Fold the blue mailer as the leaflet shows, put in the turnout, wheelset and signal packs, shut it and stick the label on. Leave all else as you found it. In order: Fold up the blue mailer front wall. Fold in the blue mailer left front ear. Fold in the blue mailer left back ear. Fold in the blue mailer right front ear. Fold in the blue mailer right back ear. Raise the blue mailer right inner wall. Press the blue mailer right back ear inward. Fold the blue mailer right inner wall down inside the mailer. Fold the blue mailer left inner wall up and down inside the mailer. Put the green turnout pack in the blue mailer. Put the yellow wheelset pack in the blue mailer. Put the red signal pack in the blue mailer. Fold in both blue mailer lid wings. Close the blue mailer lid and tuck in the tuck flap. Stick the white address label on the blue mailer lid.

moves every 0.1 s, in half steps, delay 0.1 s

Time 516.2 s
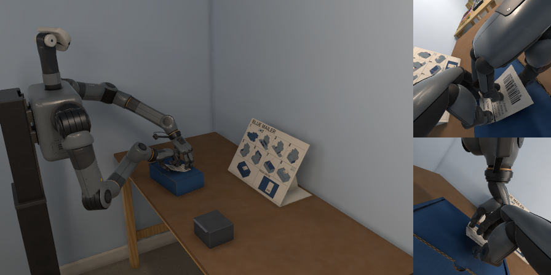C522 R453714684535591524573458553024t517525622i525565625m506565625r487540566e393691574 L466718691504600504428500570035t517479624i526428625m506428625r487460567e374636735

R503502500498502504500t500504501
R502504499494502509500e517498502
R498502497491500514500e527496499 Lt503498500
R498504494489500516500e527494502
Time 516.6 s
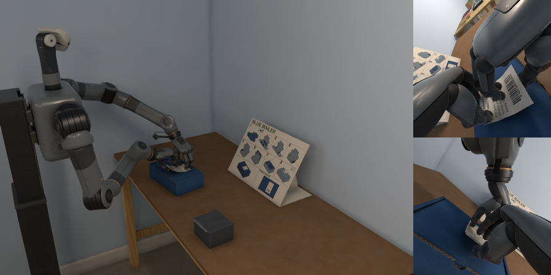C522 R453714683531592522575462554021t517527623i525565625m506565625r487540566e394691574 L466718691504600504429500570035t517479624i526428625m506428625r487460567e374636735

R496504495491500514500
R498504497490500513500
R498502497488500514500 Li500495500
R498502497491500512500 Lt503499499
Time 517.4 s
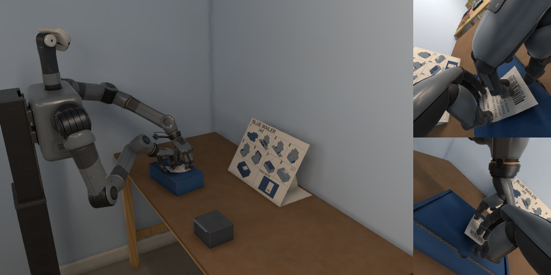C522 R450714681518598511579479557020t517528623i525565625m506565625r487540567e398690576 L466718691504600504429500570036t517480623i526427624m506428625r487460567e374636735

Lt501490499i500503500m500505499r500500498
Lt501483497i500507499m500508497r500500497
R507504502 Lt501482497
R508504504 Lt501489498m500502499r500500497
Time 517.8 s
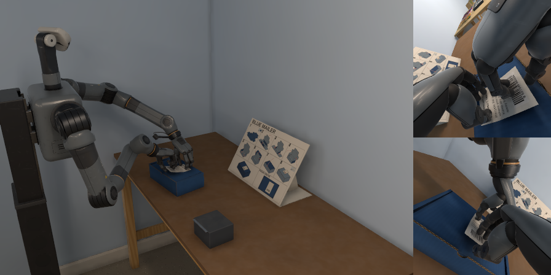C522 R450715681518598511579479557020t517528623i525565625m506565625r487540567e398690576 L466718690504600503428501570023t517471622i526429624m506434623r487460565e374636735

Lt500501500i500503500m500498501r500500497
Lt499515503i500496502m500492503r500500503
L492520509i500495502
Rt500499500i500501500m500502500 Lt499515503i500494502
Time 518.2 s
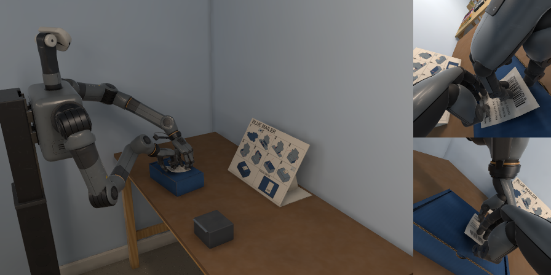C522 R451715681518598511579479557020t517528623i525565625m506565625r487540567e399690577 L467718690505600503428502570022t518469621i526431624m506430624r487460564e374637735

R510494477501492502500t500494500i501507500m500507500 L497520510t499514502
R524478439501482504500t500490500i501511500m500511500 L504516512t499514502i500494502
R534472416500474503500e528482405 L511514517t499514502
R536476415498470504500e536470399 L516512518t499512501
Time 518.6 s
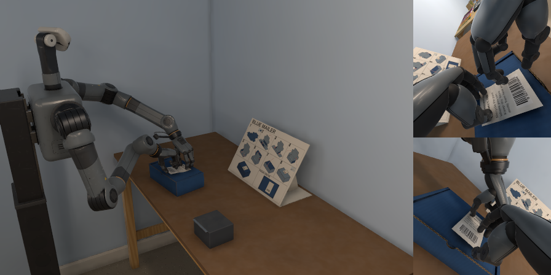C522 R453711673515598514574480564035t517521624i526573625m506573625r487540567e400689570 L467718691504600503429501570034t517478623i526428625m506427625r487460567e374637735

R536480419497470502500e535462405 L506512511t499507501
R535482420497470502500e535452408 L489512499
R535482420497472502500 L473514488t500497500i500498500
R532478420498472504500 L466514478t500493500
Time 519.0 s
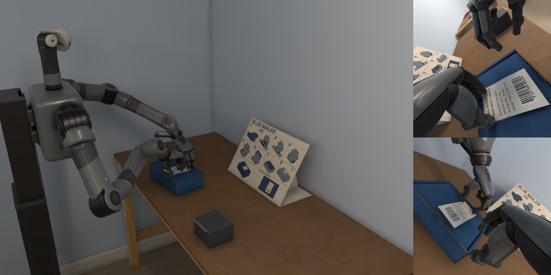C522 R461707655511598515558481579041t517518623i526576625m506576625r487540567e408681549 L467718692504600503428501570045t516488625i526425626m506427625r487460567e374637735

R522484440498478504500 L463514478t501492499
R511492471 L465514477t501492499i500501500
L466514478t502491499
L464514480t502491499i500504499
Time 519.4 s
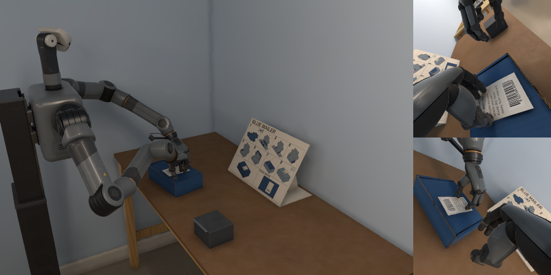C522 R465704645508598515548483586042t517518623i526576625m506576625r487540567e413670536 L461718687505600503428501569042t515483624i526422625m506427625r487460567e371634737

L464514480i500505499
L465514477t504493499i499506499
L465516477t504493499i499507499
L465516477t505493499i499508499
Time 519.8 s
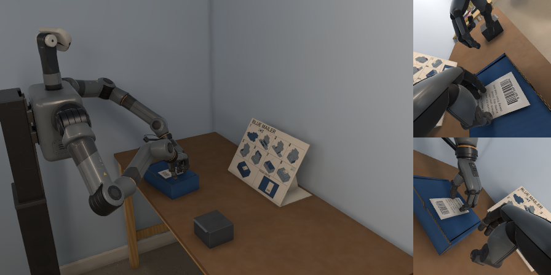C522 R465704645508599515548483586042t517518623i526576625m506576625r487540567e413670536 L455718683505600503428501569039t515480624i526423625m506427625r487460567e370631739

R501502502 L463516478t505492499i499509499
L463516478i499509499
L469516483
Lt505493499i499508499
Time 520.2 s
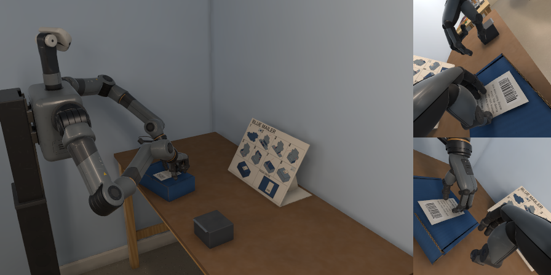C522 R465704645508599515548483586042t517518623i526576625m506576625r487540567e413671536 L449718678505600503428501570036t516479623i526427624m506427625r487460567e369628740

Lt505493499
hold
Li499506500
hold
R500500500
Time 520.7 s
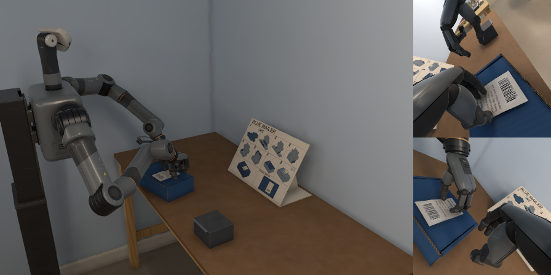C522 R465704645508599515548483586042t517518623i526576625m506576625r487540567e413671536 L449718678505600503428501570035t517479623i526428624m506427625r487460567e369627740

Li500505500
R499500498
hold
Lt504493500
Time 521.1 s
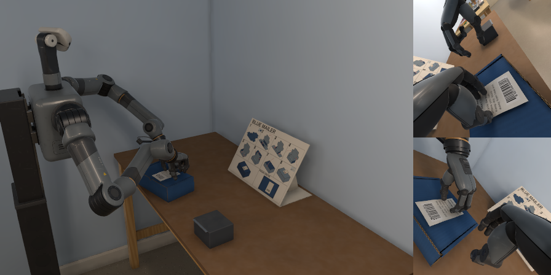C522 R464704645508599515548483586042t517518623i526576625m506576625r487540567e412671536 L449718678505600503428502570035t517479623i526429625m506427625r487460567e369627740

Li500504500
R500500500499496498500
R490502497502484493500 Li500503499
R480504493503472488500 Lt504494499
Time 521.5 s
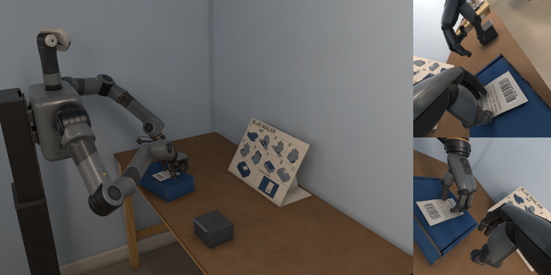C522 R464704645508599515547483586042t517518623i526576625m506576625r487540567e413670535 L449718678505600503428501570034t517479624i526429625m506427625r487460567e369627740

R476506491503468485500 L492518499
R476506491503466485500
R476506491505466486500 Lt504495499
R476506491505466486500 Li500503500
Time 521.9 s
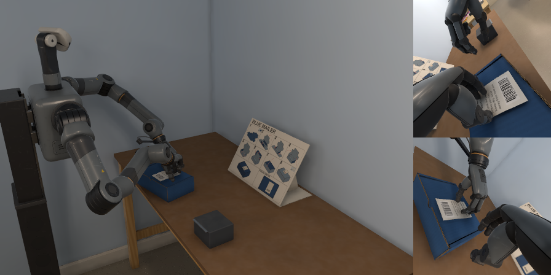C522 R459705643515597520525477594042t517518623i526576625m506576625r487540567e413664529 L449718678505600504428501570034t517478624i526428624m506427625r487460567e369627740

R476506491505466486500
R477506493503466485500 Lt504495499i500502500
R477504493503468485500
R476504491505468486500
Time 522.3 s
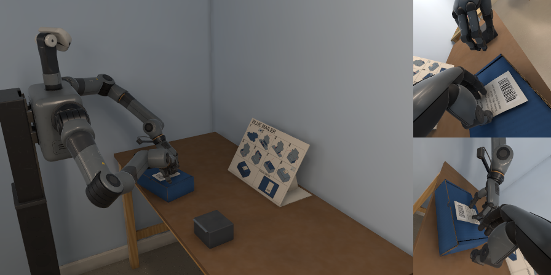C522 R454706642520594528497472596042t517518623i526576625m506576625r487540567e416653523 L449718678505600503428501570034t517478624i526428624m506427625r487460567e369627740

R477506490505466486500
R477506490503466485500
R477504490503466485500 Li500501501
R477506490505466486500 Lt504495500
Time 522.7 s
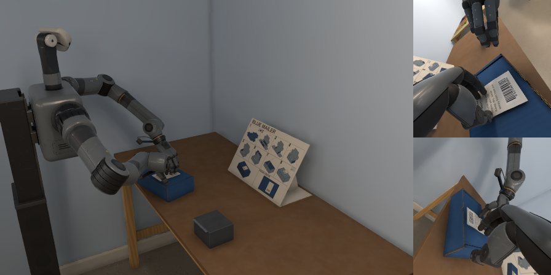C522 R449706640523590536471471591042t517518623i526576625m506576625r487540567e423640521 L449718678505600503428501570034t517479623i526429624m506427625r487460567e369627740

R480506490505468486500
R478504491503468485500
R476504491502466486500
R476504491502464486500 Lt503496499i500499500
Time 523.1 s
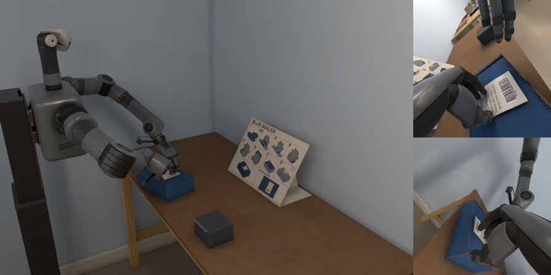C522 R444707638524586545447473580042t517518623i526576625m506576625r487540567e428629522 L449718678505600503428502570034t517478624i526429625m506427625r487460567e369627740

R477506493505464486500
R476510498505468486500
R470528520503478490500
R466548541501488494500e519550531
